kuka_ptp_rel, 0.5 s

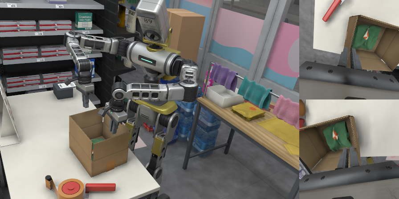R joints 100 40 -103 105 -83 75 -99, 438 -123 252, 4 12 -99, -29 -95 -13, 7. L joints 94 31 -95 81 -81 83 -148, 508 127 253, -3 -12 -99, -29 -95 12, 10. Torso joints 484. Base. Camera 1294 786 956, -75 -47 -46, -58 81 12

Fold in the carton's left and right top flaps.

R: PTP_REL {A1 -2.17, A2 10.54, A3 -3.04, A4 4.08, A5 -1.63, A6 -8.29, A7 -7.02}
R: GRIP(0.0)
L: PTP_REL {A1 -4.81, A2 0.55, A3 1.36, A4 -5.79, A5 2.49, A6 -3.78, A7 -7.20}
L: GRIP(0.0)
SET_torso({t1 -4.9})
